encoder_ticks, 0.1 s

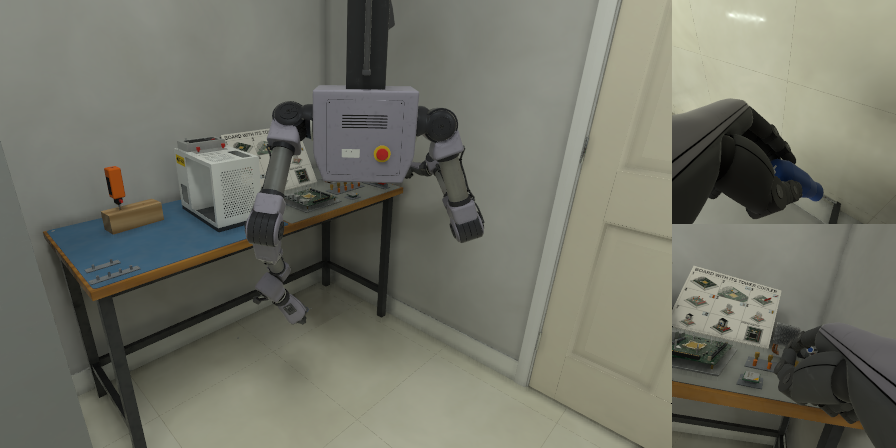R joints -7 21 136 62 -65 -6, 418 -141 860, 13 60 -79, 75 46 47, 0, tips 33 78 95, 26 110 121, 5 40 64, -11 38 58, -27 36 55. L joints -47 8 91 66 -33 145, 73 223 444, 85 -20 -49, 51 52 68, 18, tips 15 -28 124, 22 -60 126, 5 -63 125, -12 -43 56, -28 -40 51. Torso joints 330. Base. Camera -1236 22 1353, 92 4 -38, 5 -100 1
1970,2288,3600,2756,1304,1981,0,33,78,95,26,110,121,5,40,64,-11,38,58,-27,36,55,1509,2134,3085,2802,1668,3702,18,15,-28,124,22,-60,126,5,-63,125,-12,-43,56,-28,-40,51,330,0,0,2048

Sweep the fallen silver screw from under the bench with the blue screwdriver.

1969,2287,3599,2756,1304,1979,0,33,78,95,26,110,121,5,40,64,-11,38,58,-27,35,55,1511,2134,3082,2805,1669,3700,3,18,-61,111,20,-41,118,5,-46,117,-12,-43,56,-28,-40,50,330,0,0,2048
